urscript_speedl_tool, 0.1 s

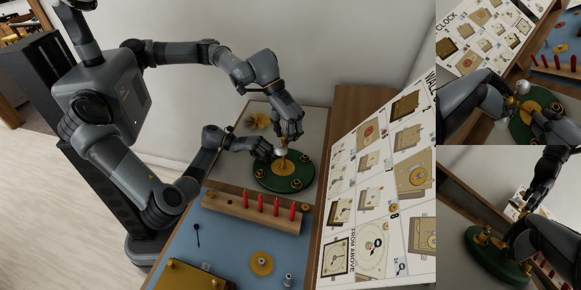R 96 587 567, 63 70 -33, 62 -71 -33, 11, tips 17 33 123, 25 61 124, 6 61 124, -13 40 67. L 138 469 542, 0 100 -1, -61 0 79, 19, tips 17 -28 124, 25 -64 125, 6 -64 125, -13 -42 57. Base. Camera 629, -9 66 75, 99 14 0

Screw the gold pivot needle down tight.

speedl(in_tool([0.000, 0.000, 0.000, 0.00, 0.00, 0.00]), a=5) # right
rq_move(191) # right
set_thumb([0.000, 0.000, 0.000]) # right
set_index([0.000, 0.000, 0.000]) # right
set_middle([0.000, 0.000, 0.000]) # right
set_ring([0.000, 0.000, 0.000]) # right
speedl(in_tool([0.002, 0.000, -0.008, -0.02, -0.05, -1.98]), a=5) # left
rq_move(190) # left
set_thumb([-0.001, -0.011, 0.000]) # left
set_index([0.000, 0.000, 0.000]) # left
set_middle([0.000, 0.000, 0.000]) # left
set_ring([0.000, 0.000, 0.000]) # left
set_base([0.000, 0.000, 0.00])
